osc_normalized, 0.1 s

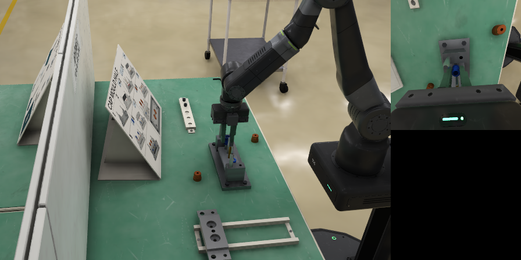R 462 -126 79, 0 0 -100, -100 1 0, 18. Base. Camera 797 1026 917, -16 -81 -56, -99 17 4

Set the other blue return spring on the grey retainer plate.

[0.001, 0.003, -0.016, 0.000, 0.000, 0.000, 1.00, 0.000, 0.000, 0.000]
